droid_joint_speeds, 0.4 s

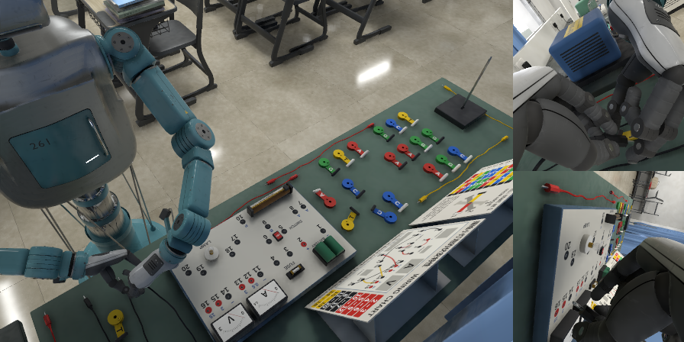R joints 30 25 -48 100 57 -40 -90, 490 1 130, 76 29 -58, -35 94 0, 18, tips 15 24 125, 15 69 126, 7 44 73. L joints 55 15 -50 65 86 -68 -46, 508 7 144, -16 -23 -96, -22 96 -19, 5, tips 16 -35 125, 24 -54 126, 7 -56 125. Torso joints 379. Base. Camera 963 14 1026, -52 38 -77, 59 81 1

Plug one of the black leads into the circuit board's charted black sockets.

[-0.03, 0.04, 0.02, 0.09, -0.04, -0.03, 0.06, 0.81, 0.000, 0.000, 0.000, 0.000, 0.000, 0.000, 0.000, -0.003, 0.002, 0.00, 0.00, 0.00, 0.00, 0.00, 0.00, 0.00, 1.00, 0.000, -0.003, -0.002, 0.000, 0.000, 0.000, 0.000, 0.000, 0.000, 0.000, 0.000, 0.000, 0.000]
